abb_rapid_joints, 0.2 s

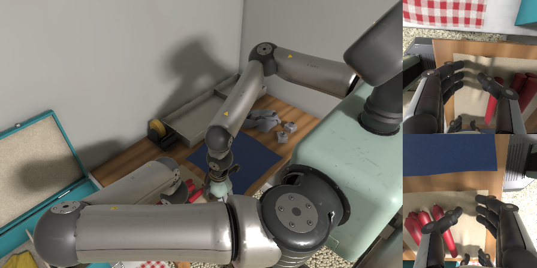R joints 93 -5 -113 103 -68 -6 18, 379 76 23, 6 0 -100, -100 1 -6, 24, tips 0 -23 145, 23 19 146, 0 19 146, -23 19 146. L joints 98 52 -125 129 -63 -17 -18, 380 249 22, 5 0 -100, 100 -1 5, 24, tips 0 23 145, 23 -19 147, 0 -19 146, -23 -19 147. Torso joints 709. Base. Camera -5 495 886, 53 -50 -69, -70 -71 -3
T_ROB_R: MoveAbsJ [92.7,-5.1,-113.1,102.9,-67.8,-5.7,17.8], vmax, fine, tool0;
T_ROB_R: g_MoveTo 23.9;
T_ROB_R: Set_thumb [0.0,-22.8,145.0];
T_ROB_R: Set_index [23.0,18.8,146.1];
T_ROB_R: Set_middle [0.0,18.8,146.5];
T_ROB_R: Set_ring [-23.0,19.0,146.1];
T_ROB_L: MoveAbsJ [98.3,51.9,-125.3,129.2,-63.1,-16.5,-18.2], vmax, fine, tool0;
T_ROB_L: g_MoveTo 23.8;
T_ROB_L: Set_thumb [0.0,22.7,145.0];
T_ROB_L: Set_index [23.0,-18.6,146.6];
T_ROB_L: Set_middle [0.0,-18.8,146.1];
T_ROB_L: Set_ring [-23.0,-19.0,146.6];
Set_torso [708.8];
Set_base [0.0,0.0,0.0];

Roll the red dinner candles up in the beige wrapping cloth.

T_ROB_R: MoveAbsJ [95.0,-7.2,-113.5,106.8,-69.3,-10.5,23.7], vmax, fine, tool0;
T_ROB_R: g_MoveTo 28.5;
T_ROB_R: Set_thumb [0.0,-24.8,145.0];
T_ROB_R: Set_index [23.0,22.8,147.1];
T_ROB_R: Set_middle [0.0,22.8,146.5];
T_ROB_R: Set_ring [-23.0,23.0,147.1];
T_ROB_L: MoveAbsJ [99.1,54.3,-125.8,134.6,-62.8,-24.6,-16.2], vmax, fine, tool0;
T_ROB_L: g_MoveTo 28.5;
T_ROB_L: Set_thumb [0.0,24.7,145.0];
T_ROB_L: Set_index [23.0,-22.6,146.6];
T_ROB_L: Set_middle [0.0,-22.8,146.1];
T_ROB_L: Set_ring [-23.0,-23.0,146.6];
Set_torso [705.4];
